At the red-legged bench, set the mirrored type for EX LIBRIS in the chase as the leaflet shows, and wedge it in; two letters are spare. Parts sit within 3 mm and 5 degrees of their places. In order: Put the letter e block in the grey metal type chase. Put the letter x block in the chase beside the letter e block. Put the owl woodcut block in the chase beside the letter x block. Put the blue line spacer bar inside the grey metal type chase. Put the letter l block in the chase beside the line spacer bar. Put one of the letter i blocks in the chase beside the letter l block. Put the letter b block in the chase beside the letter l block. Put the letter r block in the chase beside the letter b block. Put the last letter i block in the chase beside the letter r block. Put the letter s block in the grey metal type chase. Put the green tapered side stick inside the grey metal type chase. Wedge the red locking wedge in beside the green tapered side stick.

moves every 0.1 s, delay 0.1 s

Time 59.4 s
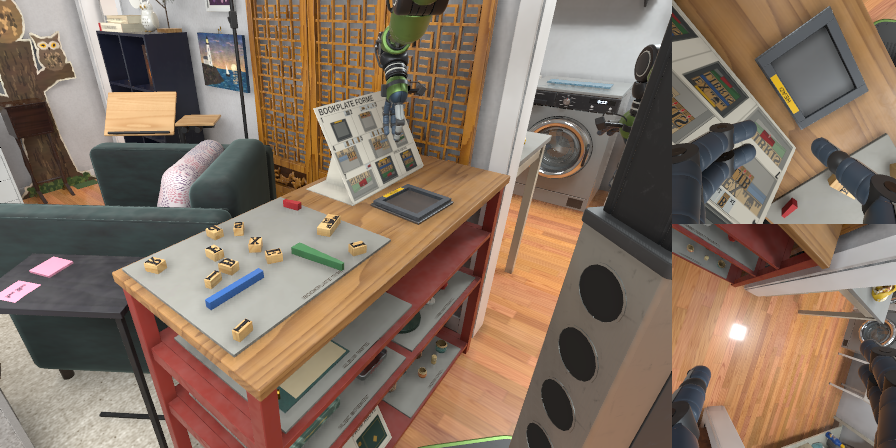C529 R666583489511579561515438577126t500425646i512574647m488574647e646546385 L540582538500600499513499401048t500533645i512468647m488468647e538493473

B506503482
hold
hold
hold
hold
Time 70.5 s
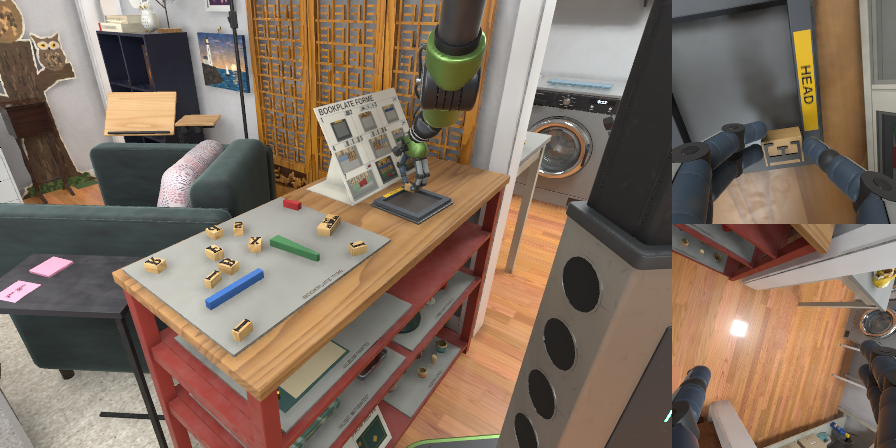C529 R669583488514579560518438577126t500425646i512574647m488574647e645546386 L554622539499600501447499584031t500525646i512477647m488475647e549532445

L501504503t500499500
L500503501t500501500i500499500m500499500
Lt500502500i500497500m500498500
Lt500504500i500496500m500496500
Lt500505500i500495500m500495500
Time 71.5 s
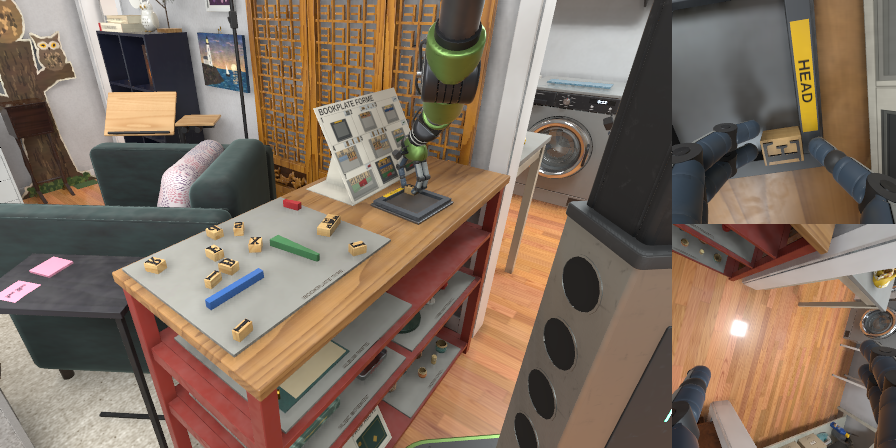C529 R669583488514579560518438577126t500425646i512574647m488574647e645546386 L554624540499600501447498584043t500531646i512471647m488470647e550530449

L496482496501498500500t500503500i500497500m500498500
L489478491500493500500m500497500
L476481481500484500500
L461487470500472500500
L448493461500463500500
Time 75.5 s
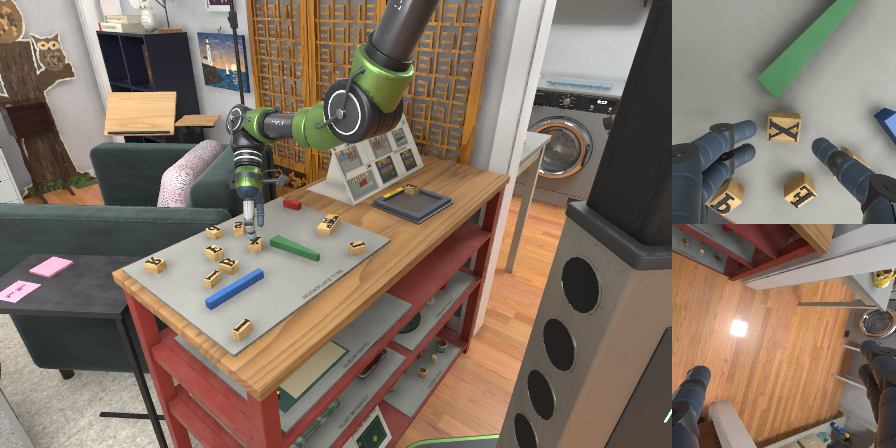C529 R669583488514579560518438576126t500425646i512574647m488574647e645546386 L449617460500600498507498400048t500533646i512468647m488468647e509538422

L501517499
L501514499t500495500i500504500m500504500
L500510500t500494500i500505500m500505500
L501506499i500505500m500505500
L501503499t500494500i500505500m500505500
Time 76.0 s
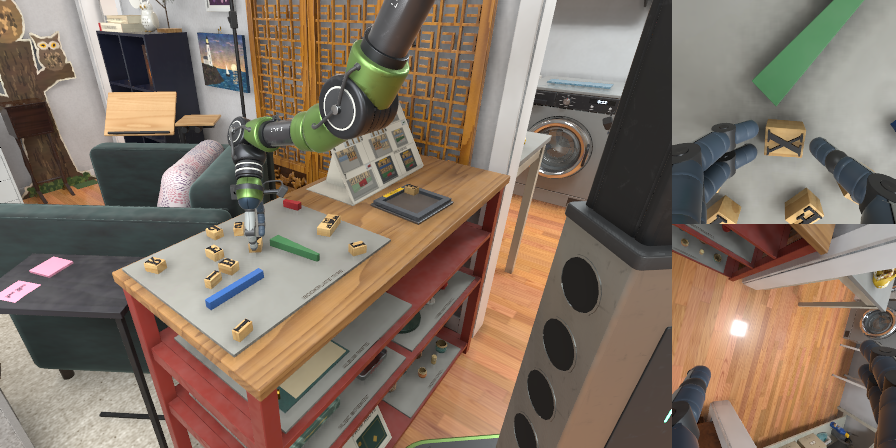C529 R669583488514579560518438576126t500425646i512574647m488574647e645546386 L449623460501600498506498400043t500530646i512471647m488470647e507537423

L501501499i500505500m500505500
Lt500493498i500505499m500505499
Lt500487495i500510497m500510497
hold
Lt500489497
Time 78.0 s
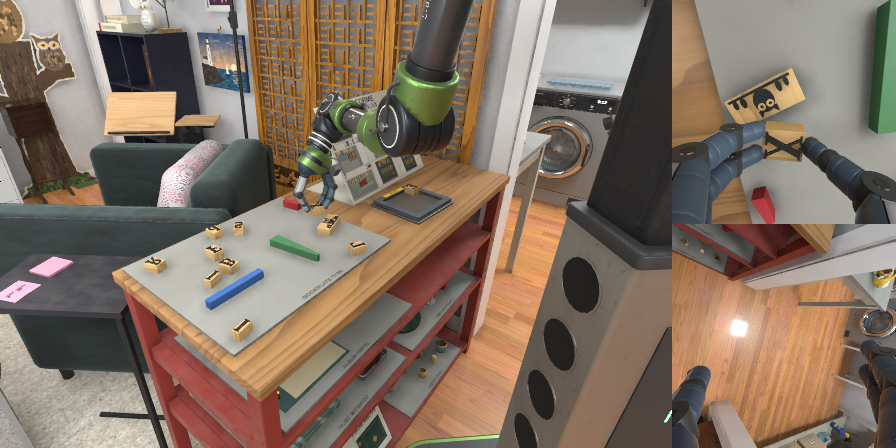C529 R669583488514579560518438576126t500425646i512574647m488574647e645546386 L487614488498600500419498441031t500524645i512476647m488475646e531544418

L568499547500544500500t500493498i500506498
L568499547500544499500
L568499547500543499500t500494498
L568500547500542499500
L567499548501541499500
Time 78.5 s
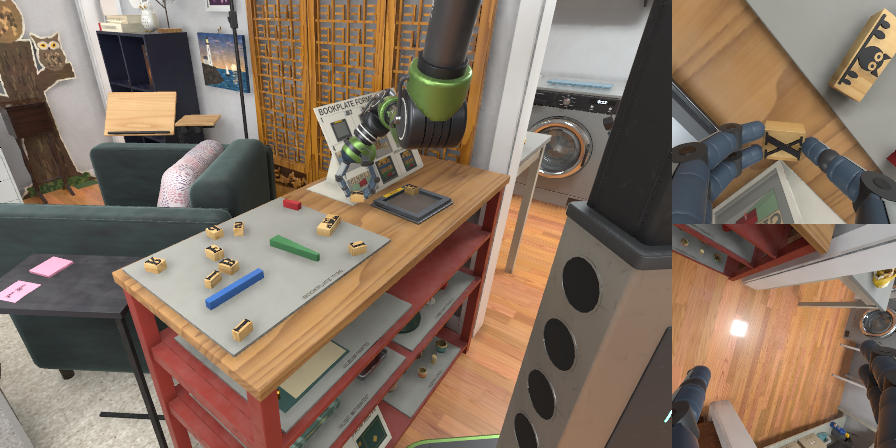C529 R669583488514579560518438577126t500425646i512574647m488574647e645546386 L514614508498600499400498498032t500524645i512475647m488475647e538543424

L566499547500540499500t500492498i500507498
L565499545500539499500t500491498i500508498m500507498
L559500541501536499500t500490497m500508498
L550501535501531499500
L537504526501523499500
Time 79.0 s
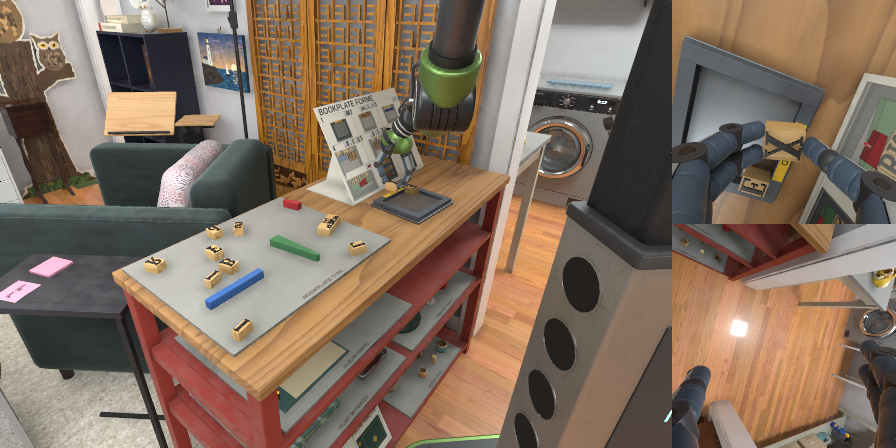C529 R669583488514579560518438577126t500425646i512574647m488574647e645546386 L541614527498600500415498552031t500524645i512476646m488476647e545538435

L523508516501515499500t500491498
L511509507
hold
hold
hold
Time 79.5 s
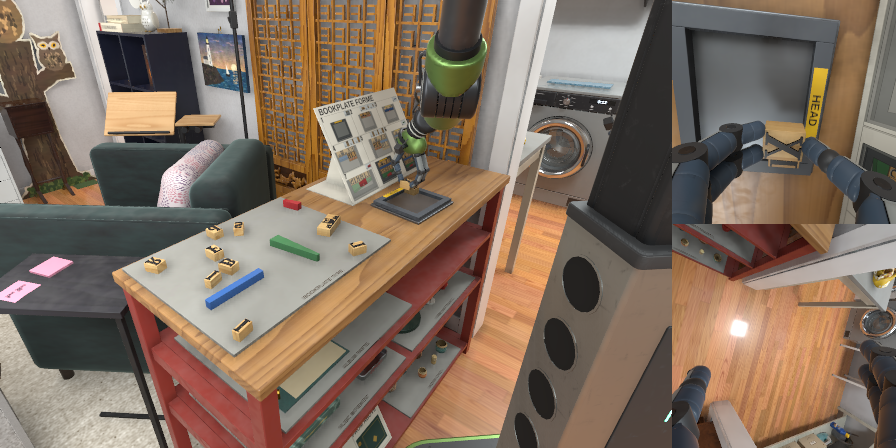C529 R669583488514579560518438577126t500425646i512574647m488574647e645546386 L551617534499600501428499569031t500524645i512476646m488476647e548535441

Lt500492498i500507498m500507498
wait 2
Lm500506498
L499499499
L498499500
hold
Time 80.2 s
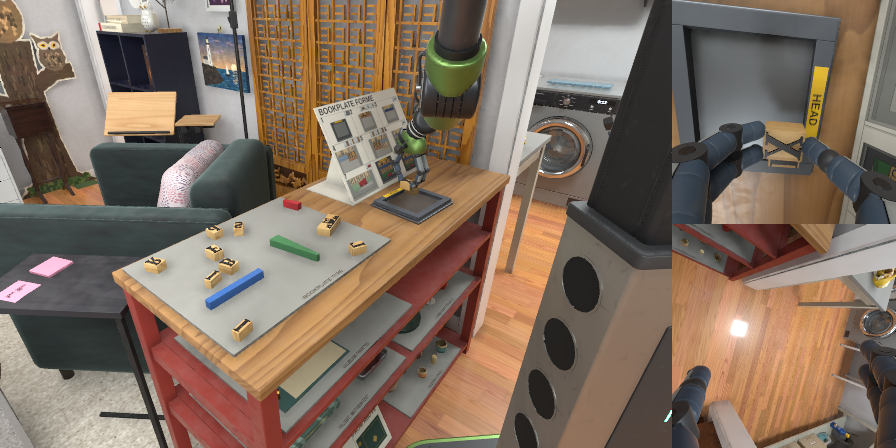C529 R669583488514579560518438577126t500425646i512574647m488574647e645546386 L551617534499600501428499569031t500524645i512476646m488475646e548535441

hold
Lm500508498
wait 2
L500505498
L500511498500501500500
L500515498
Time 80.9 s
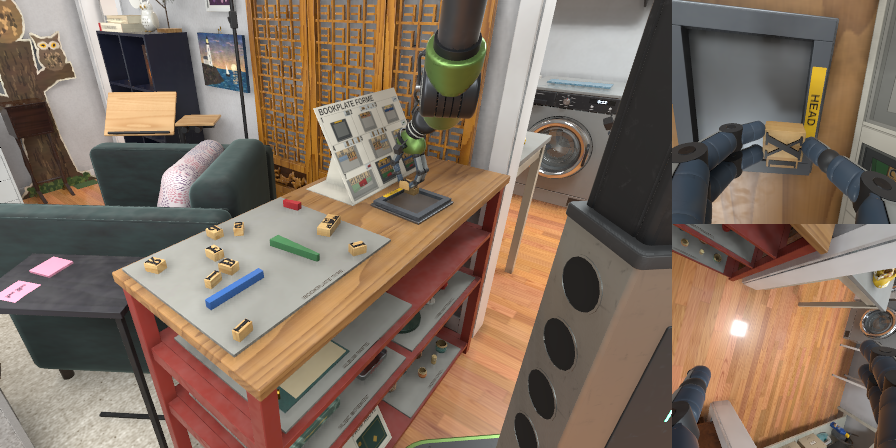C529 R669583488514579560518438576126t500425646i512574647m488574647e645546386 L550618535499600501428499569031t500524645i512476646m488476646e548535441

L500515500
L501511502
L501507503t500493499i500506499m500505499
L501504503t500498500i500502500m500502500
L500503501t500501500i500499500m500499500
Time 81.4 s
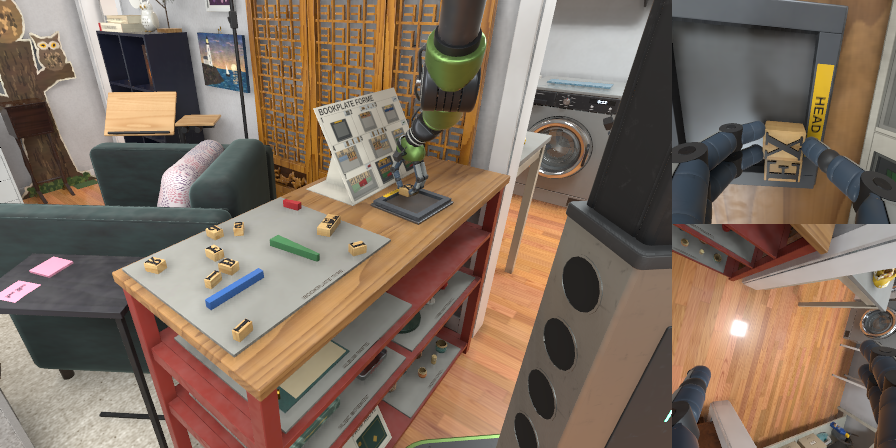C529 R669583488514579560518438577126t500425646i512574647m488574647e645546386 L551623535499600501428499570032t500524646i512476646m488476646e549532445

Lt500502500i500498500m500498500
Lt500503500i500497500m500497500
Lt500504500i500496500m500496500
Li500497500m500498500
Lm500498500
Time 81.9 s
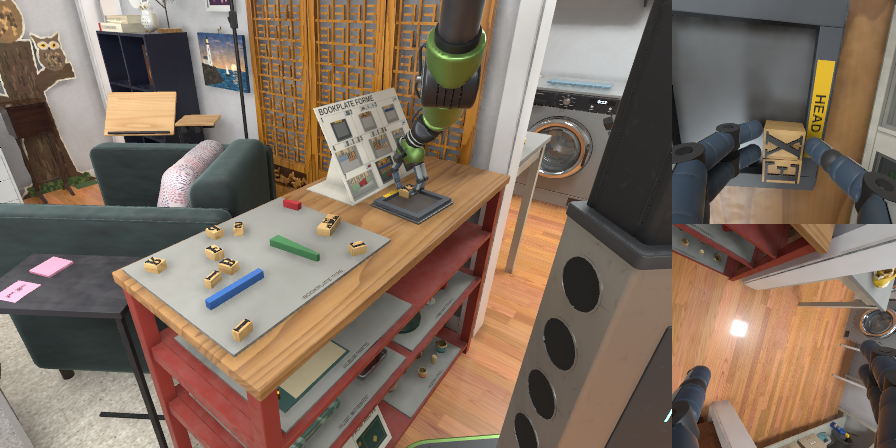C529 R669583488514579560518438576126t500425646i512574647m488574647e645546386 L551624536499600501428499570038t500528646i512472647m488472647e549531446

hold
L500495499
L500489499
L496482496500499500500t500503500i500497500m500497500
L490478491500498500500
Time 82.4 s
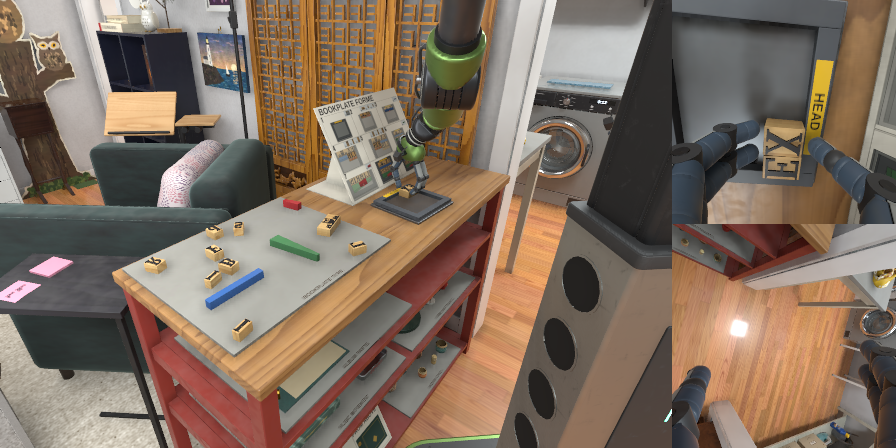C529 R669583488514579560518438577126t500425646i512574647m488574647e645546386 L551622536499600501428499570042t500530646i512471647m488471647e549532445

L479480481500495500500m500498500
L465486469500493500500i500499500
L452493458500490500500
L445497451500489500500
L441498447500487500500
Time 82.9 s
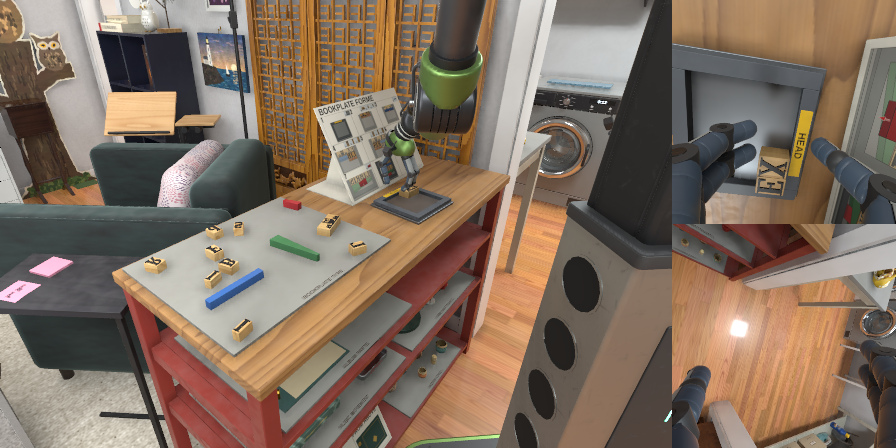C529 R669583488514579560518438577126t500425646i512574647m488574647e645546386 L539616526499600501422498563047t500533646i512468647m488468647e544539432

L440498446500487500500
L440498446500487500500
L440499446499487501500
L441499448499488501500
L443499449500488501500
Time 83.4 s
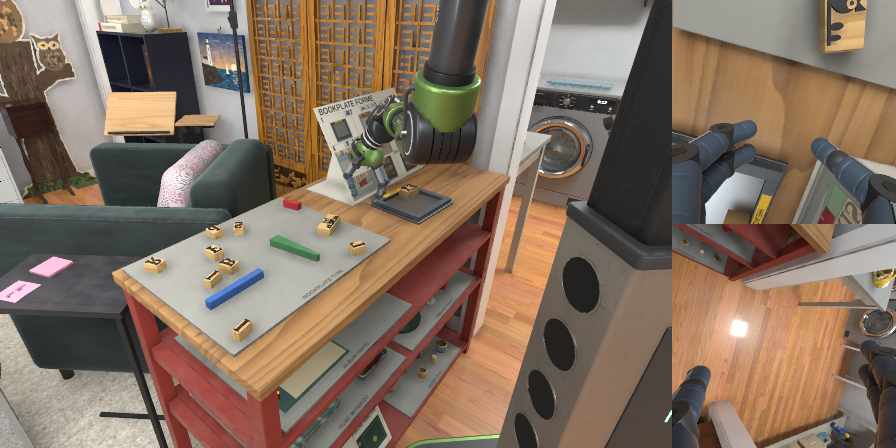C529 R669583488514579560518438576126t500425646i512574647m488574647e645546386 L515616504499600501412499548047t500533646i512468647m488468647e538546412

L449499454500489500500
L456499459500490500500
L465499468500492501500
L474499476499494501500
L483499485
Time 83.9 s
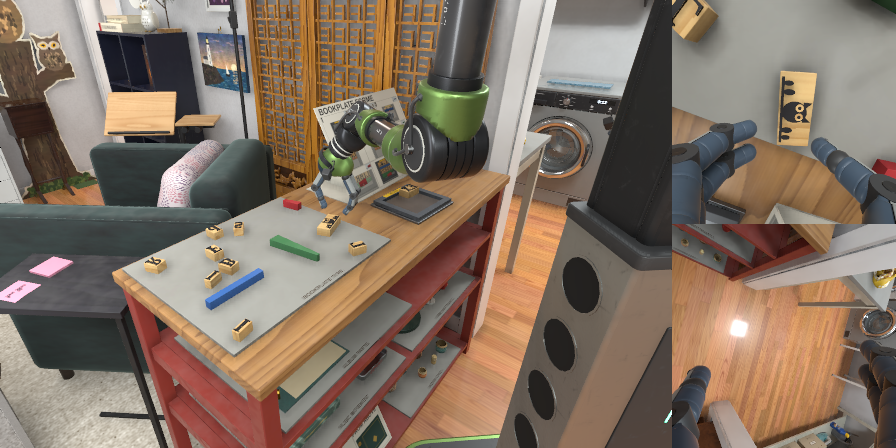C529 R669583488514579560518438576126t500425646i512574647m488574647e645546386 L496615487499600501406499535047t500533646i512468647m488468647e538548399

L491499491
hold
hold
hold
hold
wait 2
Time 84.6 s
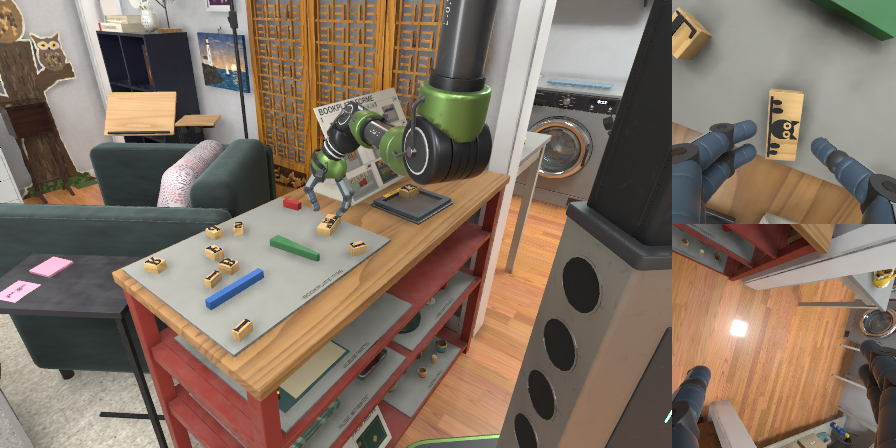C529 R669583488514579560518438576126t500425646i512574647m488574647e645546386 L493615484499600500406499533047t500533646i512468647m488468647e538548397

hold
L501499500
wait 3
L500505499501500500500
L500511499
L500516498
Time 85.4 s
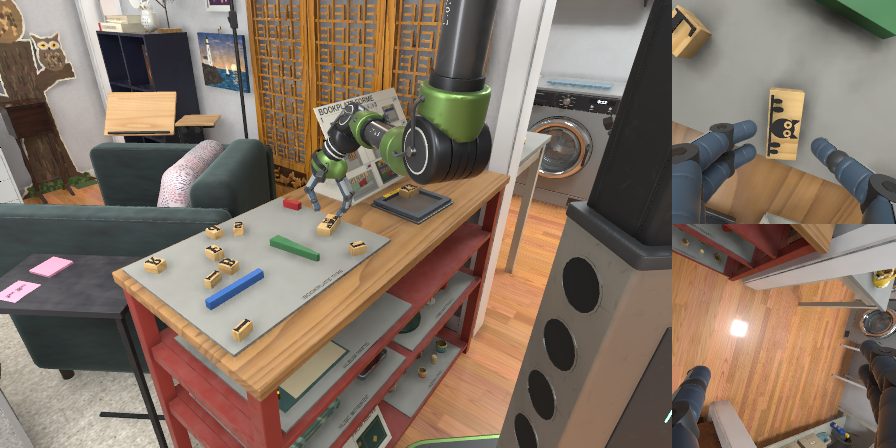C529 R669583488514579560518438576126t500425646i512574647m488574647e645546386 L493616484499600500406499533047t500533646i512468647m488468647e538548398

L500517499
L500516499
L501515499t500495500i500504500m500504500
L501511499t500494500i500505500m500505500
L501507499i500505500m500505500
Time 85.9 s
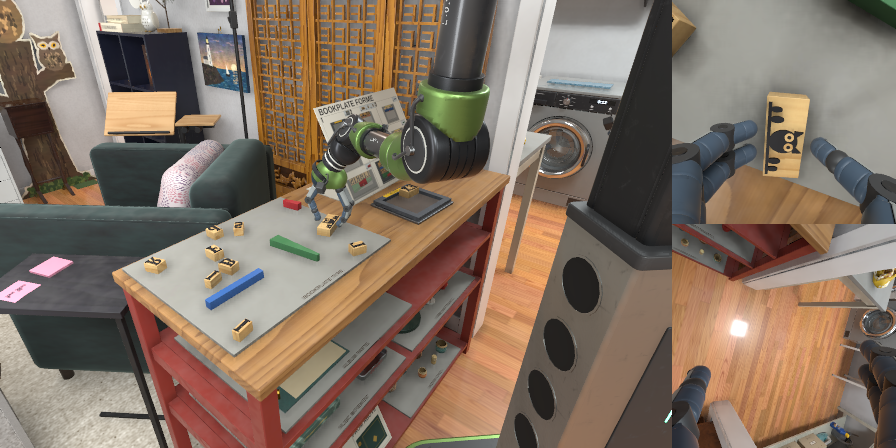C529 R669583488514579560518438577126t500425646i512574647m488574647e645546386 L493623484499600501406499533044t500531646i512470647m488470647e538548398

L500503499t500495500i500505500m500505500
Lt500498500i500501500m500501500
Lt500492498i500506499m500505499
Lt500486495i500510497m500510497
Lt500483494i500513496m500513496
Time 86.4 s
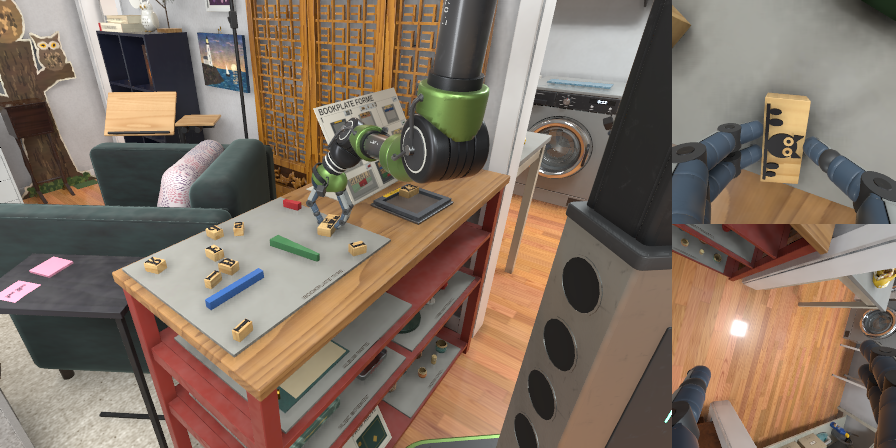C529 R669583488514579560518438576126t500425646i512574647m488574647e645546386 L493624484499600501406499533033t500524645i512475647m488474647e538548399

Lt500486496i500511497m500512497
L500496499t500488496i500511497
L500491499
L500484499m500511497
L501478499
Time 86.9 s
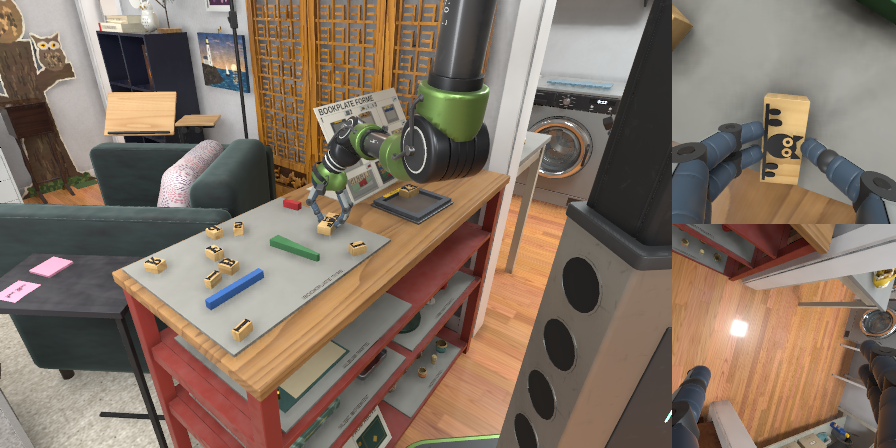C529 R669583488514579560518438576126t500425646i512574647m488574647e645546386 L493623484499600501406498533031t500523645i512475646m488475646e538548399

L501475499i500510497
L501478499t500489496
L500484499
L500491499
hold
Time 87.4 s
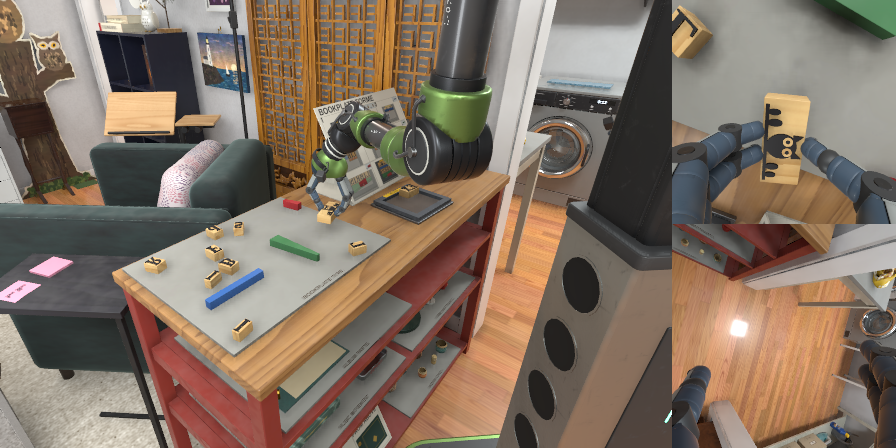C529 R669583488514579560518438576126t500425646i512574647m488574647e645546386 L493615484499600501406498533031t500523645i512475646m488475646e538548397

L500498499t500487496i500511497m500512497
Li500512497
hold
R500499499
R500495499e500495500 L500495499e500495499
R500488499e500489500 L500488499e500488499
R500483499e500483500 L500483499e500483500
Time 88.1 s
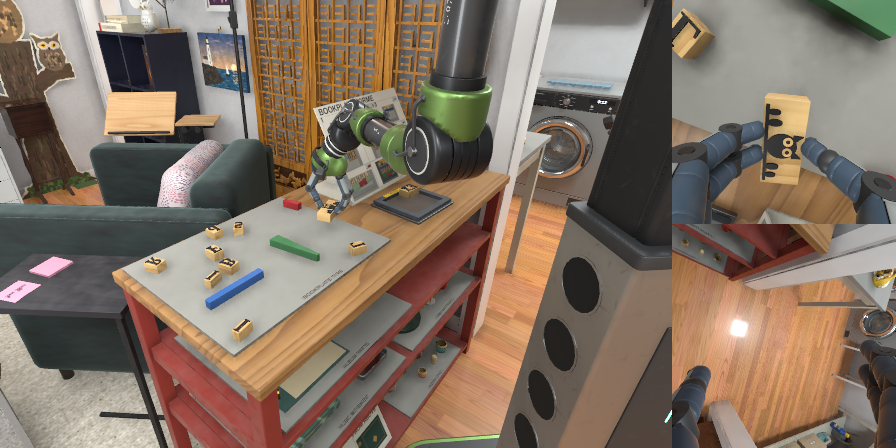C529 R669582488514579560518438576126t500425646i512574647m488574647e645546386 L493613484499600501406499533031t500523645i512475646m488475646e538547397

R500484499e500484500 L500484499e500484500
hold
hold
hold
hold
L507499504500502500500
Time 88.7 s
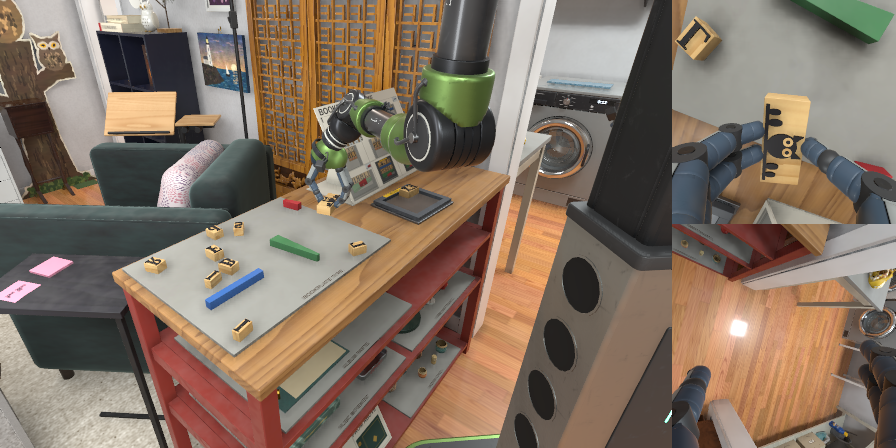C529 R669578488514579560518438577126t500425646i512574647m488574647e645541386 L493609484499600501406499533031t500523645i512475646m488475646e538542397

L514500510500504500500
L525501519500507500500
L535503528501509500500
L546504537501512500500
L555505545501514500500t500488497i500511497
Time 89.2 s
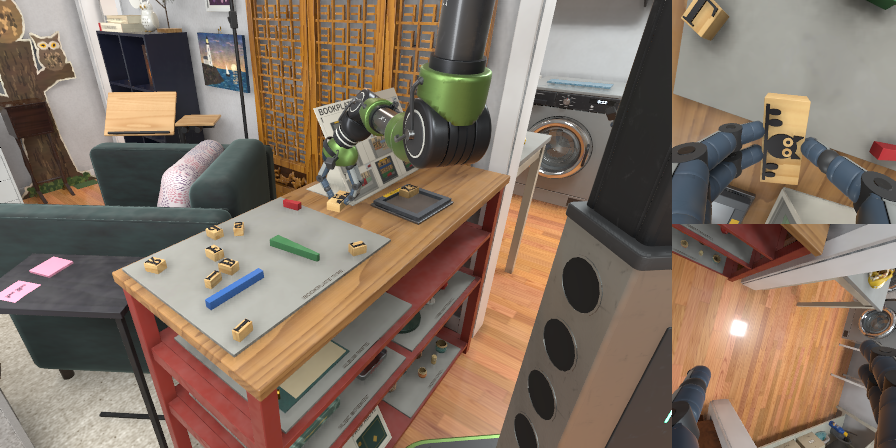C529 R669578488514579560518438576126t500425646i512574647m488574647e645541386 L501610491499600501409498541031t500523645i512475646m488475646e538542399

L562505549500515500500
L565505552500516500500
L566505552500516500500
L564505550501516499500t500488497i500510497m500510497
L556505543501514499500t500489497
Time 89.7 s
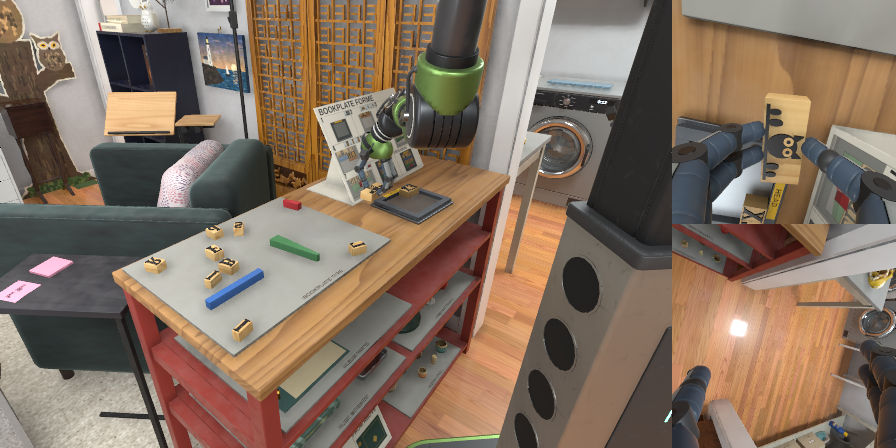C529 R669578488514579560518438577126t500425646i512574647m488574647e645541386 L526612512498600501420498559031t500524645i512476646m488476646e539540414

L546506535501512499500i500509497
L531508523i500509498m500509497
L518510513500505499500t500490497i500508498
L507508505
Lm500509498
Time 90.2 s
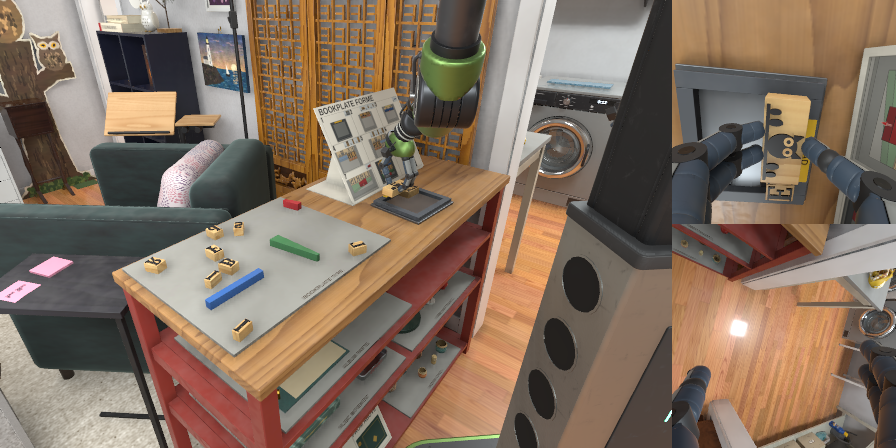C529 R669578488514579560518438577126t500425646i512574647m488574647e645541386 L541616524499600501428498569031t500524645i512476646m488476646e544536429

hold
L500500499
hold
hold
L500505500500499500500
L500511501500498501500
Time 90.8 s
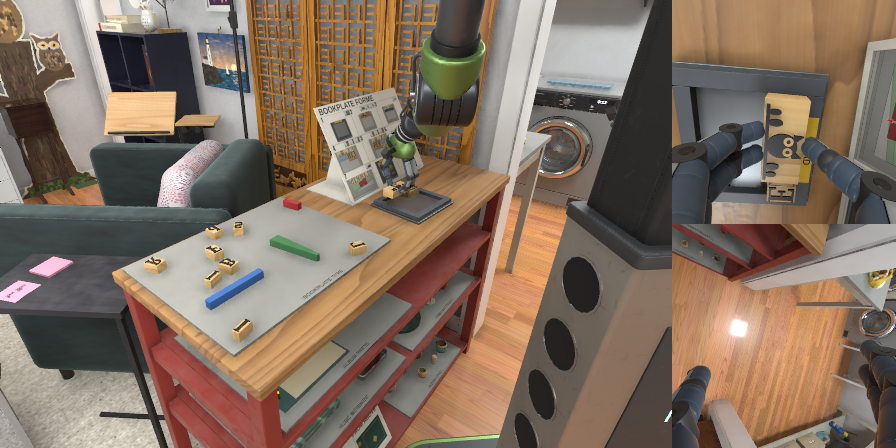C529 R669578488514579560518438576126t500425646i512574647m488574647e645541386 L541617525499600501429498570031t500524645i512476646m488475646e544535430

L501511502
L502508503
L502505502500499500500
L501503501
L501504500
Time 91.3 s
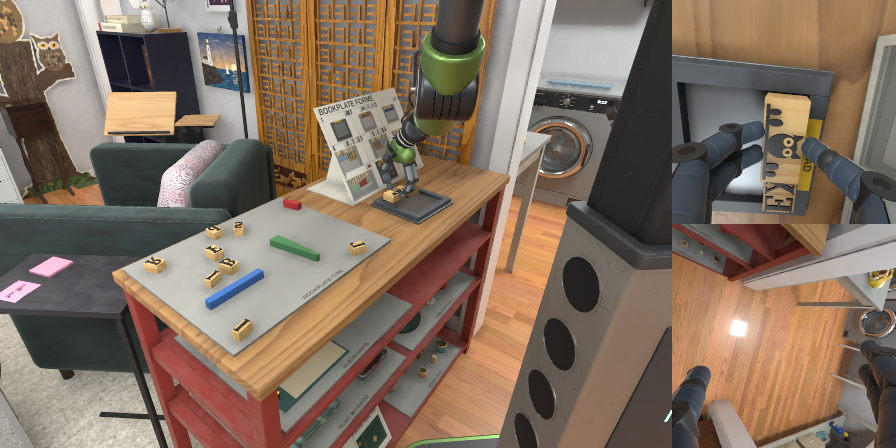C529 R669578488514579560518438577126t500425646i512574647m488574647e645541386 L542621526498600501427498568031t500524645i512476646m488475646e545534433

L500505499
L499507500
L498506501t500493498i500506498m500507498
L498505501t500497499i500502499m500502499
Lt500501500i500499500m500499500
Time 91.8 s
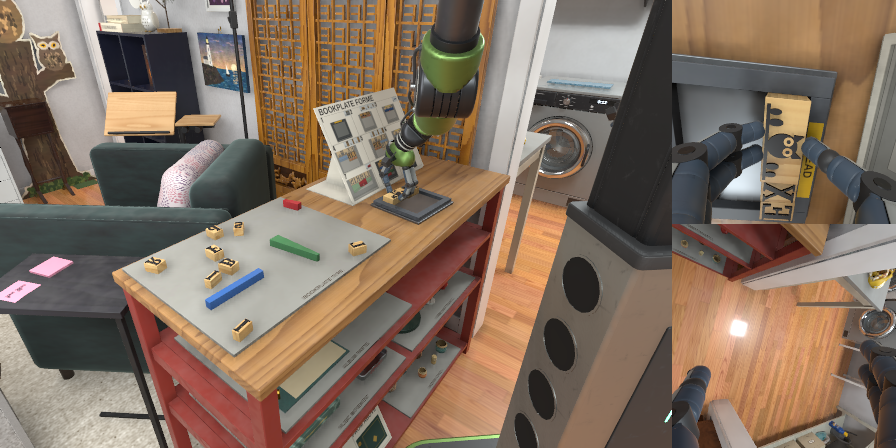C529 R669578488514579560518438576126t500425646i512574647m488574647e645541386 L541623526498600501427498568031t500524645i512475646m488475646e545533435

Lt500502500i500498500m500498500
L500500499t500503500i500497500m500497500
Lt500503500i500496500m500497500
Li500498500
Lt500503500i500499500
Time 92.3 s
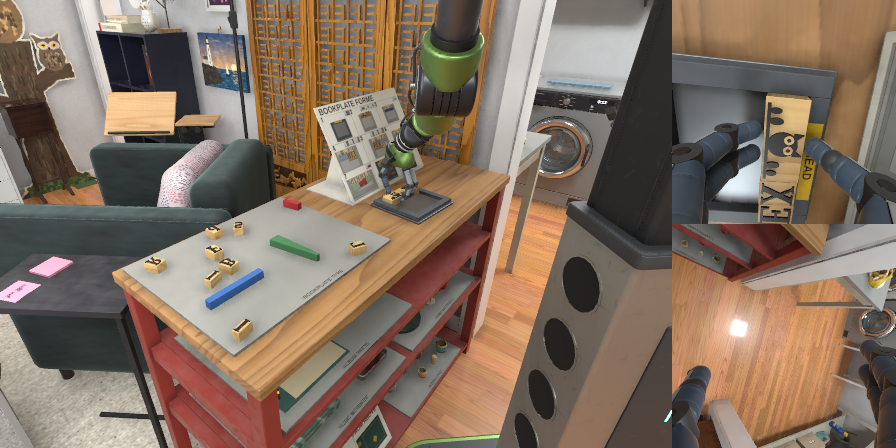C529 R669578488514579560518438576126t500425646i512574647m488574647e645541386 L541624526498600501427498568039t500528645i512472646m488472646e545533436

hold
Li500499500
L499499499
hold
L499499498
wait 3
L500492499
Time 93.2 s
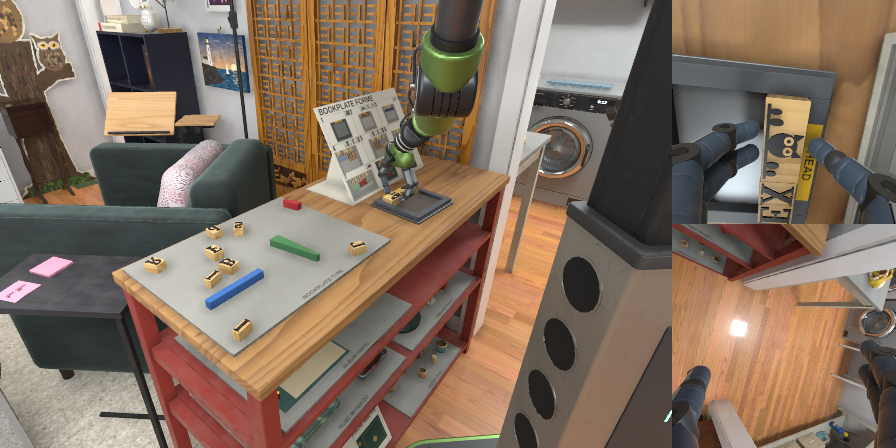C529 R669578488514579560518438576126t500425646i512574647m488574647e645541386 L541624526498600501427498568042t500530645i512470646m488471646e545533435

L499485498500499500500t500496500i500504500m500504500
L494479493500495500500
L487478484500487500500t500495500i500504500m500504500
L474483471500475499500t500496500i500504500m500504500
L462491457500464499500t500499500i500501500m500500501
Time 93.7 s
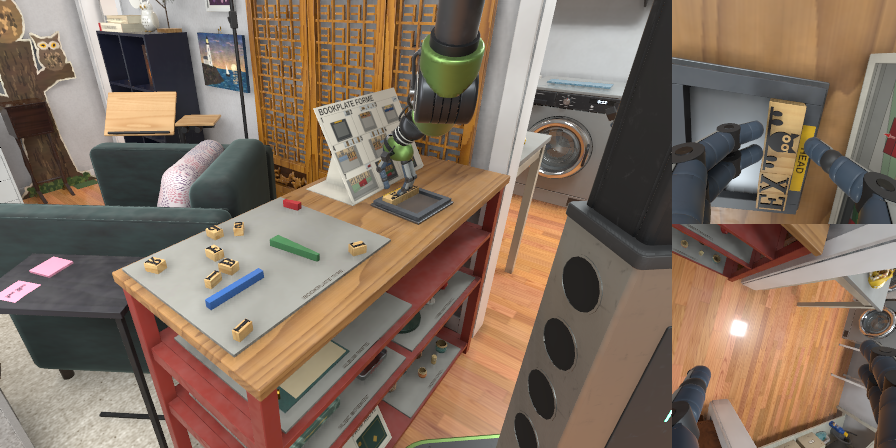C529 R669578488514579560518438577126t500425646i512574647m488574647e645541386 L539618523498600501422498562034t500526645i512474646m488475646e544535431

L453496448500456499500t500494498i500504499m500505499
L449499443500452500500t500499500i500502500m500502500
L447499441500451500500t500494498i500504499m500505498
L446500440500450500500t500501501i500501501m500500501
L446500440500450499500t500496499i500503499m500504499
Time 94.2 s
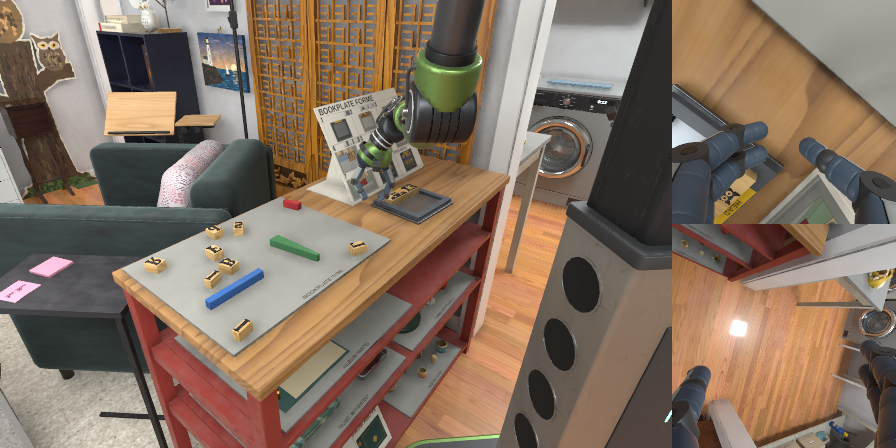C529 R669578488514579560518438576126t500425646i512574647m488574647e645541386 L520616502499600501400499504025t500521644i512478646m488479646e539539418

L447500440500450499500t500503501i500498501m500498501
L448500441500450499500t500502501i500499500m500499500
L449500442500450499500i500499501m500498501
L449500442500449499500
L449500442500449499500
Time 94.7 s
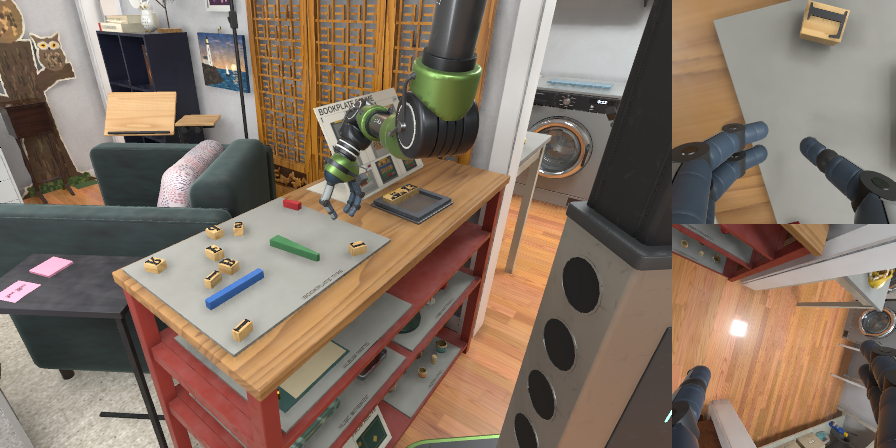C529 R669578488514579560518438576126t500425646i512574647m488574647e645541386 L499616478501600502421502438028t500523645i512478646m488478646e536542407

L448500440500450500500
L447500439500450500500
L446500439501450500500
L446500439501450500500
L447500440501450500500
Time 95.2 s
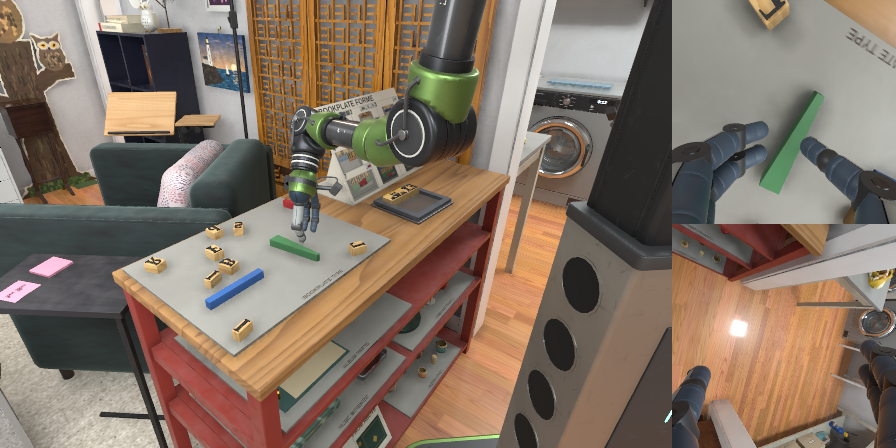C529 R669578488514579560518438576126t500425646i512574647m488574647e645541386 L478617454500600504481504402028t500523645i512478647m488478647e533542402

L449500442501451501500
L452500444502451502500
L455500447503452503500
L460499453504455504500
L466499459503460504500
